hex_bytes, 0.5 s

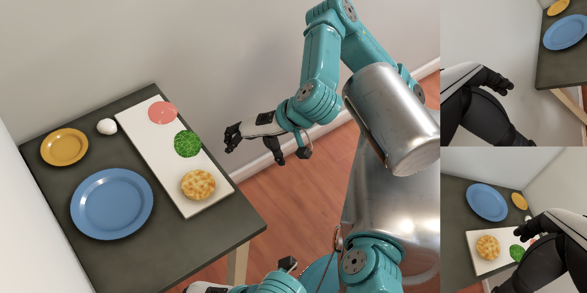R 77 909 636, 0 100 0, -95 0 32, 96, tips 15 -12 123, 21 106 124, 4 106 125. L -16 888 283, 0 100 0, 95 0 -32, 96, tips 15 12 123, 21 -106 124, 4 -106 125. Base. Camera 1156, 0 81 59, 100 0 0

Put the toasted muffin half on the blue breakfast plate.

800800800800800800000800800800800800800800800800800800800800800800000800800800800800800800800800B4166FA71
